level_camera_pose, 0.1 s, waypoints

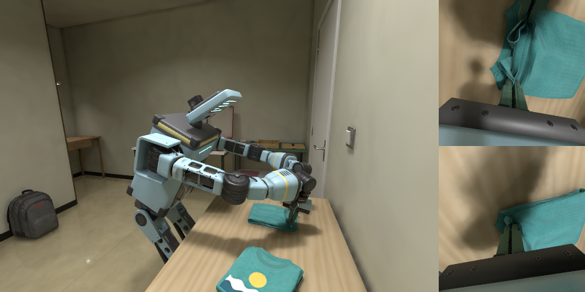R 314 526 845, -14 97 19, -92 -20 34, 3. L 354 531 964, -24 97 -8, -92 -20 34, 3. Base. Camera 1346, 0 20 98, 100 2 0
R579632461486597519408480534003 L589633491476597492408480534003 B500500500

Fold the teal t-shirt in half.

R579632461486597519408480534020 L589633490476597492408480534020
